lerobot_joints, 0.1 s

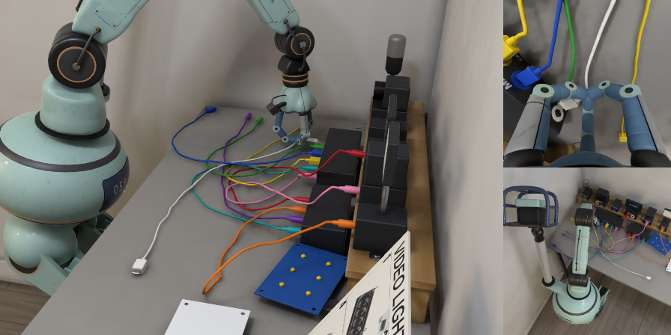R joints -22 25 110 -14 32 -89, 432 164 23, 10 -3 -99, -52 85 -7, 0, tips 0 -6 132, 6 4 132, -3 4 131. Torso joints 180. Base. Camera 602 -1222 652, -18 88 -45, 98 22 3
{"j1.pos": -21.5, "j2.pos": 24.6, "j3.pos": 109.6, "j4.pos": -14.2, "j5.pos": 31.5, "j6.pos": -88.7, "grip.pos": 0, "thumb_x.pos": 0.0, "thumb_y.pos": -6.0, "thumb_z.pos": 131.6, "index_x.pos": 6.3, "index_y.pos": 3.9, "index_z.pos": 131.7, "middle_x.pos": -3.1, "middle_y.pos": 3.5, "middle_z.pos": 131.5, "t1.pos": 180.2, "forward.pos": 0.0, "left.pos": 0.0, "turn_left.pos": 0.0}

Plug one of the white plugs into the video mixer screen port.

{"j1.pos": -24.5, "j2.pos": 25.6, "j3.pos": 108.9, "j4.pos": -23.8, "j5.pos": 31.6, "j6.pos": -75.9, "grip.pos": 25, "thumb_x.pos": 0.0, "thumb_y.pos": 19.4, "thumb_z.pos": 104.3, "index_x.pos": -24.8, "index_y.pos": -14.3, "index_z.pos": 88.6, "middle_x.pos": 25.6, "middle_y.pos": -14.8, "middle_z.pos": 87.6, "t1.pos": 180.2, "forward.pos": 0.1, "left.pos": 0.0, "turn_left.pos": 0.0}
